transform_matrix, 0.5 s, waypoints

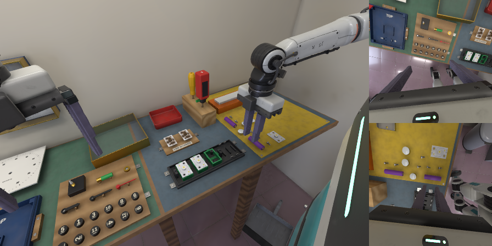R 319 -322 65, 0 -1 -100, -93 37 0, 28. L 478 156 244, 0 0 -100, 0 -100 0, 128. Base. Camera 179 126 474, 56 -55 -62, -74 -66 -9
right matrix: -0.372 -0.928 -0.001 0.319 -0.928 0.372 -0.005 -0.322 0.005 -0.001 -1.000 0.065; gripper: 0.028
left matrix: 1.000 0.002 0.001 0.478 0.002 -1.000 0.001 0.156 0.001 -0.001 -1.000 0.244; gripper: 0.128
base: 0.000 0.000 0.000

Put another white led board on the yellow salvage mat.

right matrix: -0.372 -0.928 -0.002 0.412 -0.928 0.372 0.002 -0.147 -0.001 0.002 -1.000 0.064
left matrix: 1.000 0.002 0.000 0.478 0.002 -1.000 0.000 0.156 0.000 0.000 -1.000 0.243
